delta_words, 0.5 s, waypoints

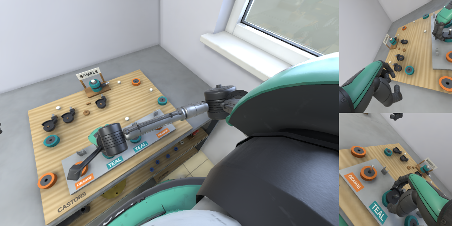R -214 495 182, 0 100 -1, -81 0 59, 43, tips 15 16 124, 24 74 125, 6 74 126, -10 43 56, -22 42 51. L -515 400 155, 1 100 -1, -26 0 -97, 12, tips 17 -28 107, 17 -66 108, 7 -44 74, -10 -40 66, -22 -39 59. Base. Camera 555, 4 81 58, 100 -5 0

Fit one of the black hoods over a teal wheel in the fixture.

R left 10 up 41 away 22 tipaway 0 open 12t500492500i500508500m500510500r500499502l501499501 L right 0 close 1t500501500i501500500m500500500r500500500l500500500 B500500500
